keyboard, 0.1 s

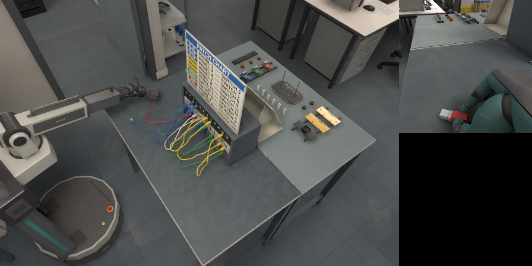R -292 1387 1361, 2 80 60, 100 1 -3, 0, tips 17 36 120, 16 59 122, 7 34 80, -8 30 72, -17 31 64. Base. Camera 1400, 0 80 59, 100 0 0

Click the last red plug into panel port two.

> r8 thumb 0 2 0 index 1 -1 -1 middle 0 -1 -1 ring 0 0 -1 little 0 0 -1
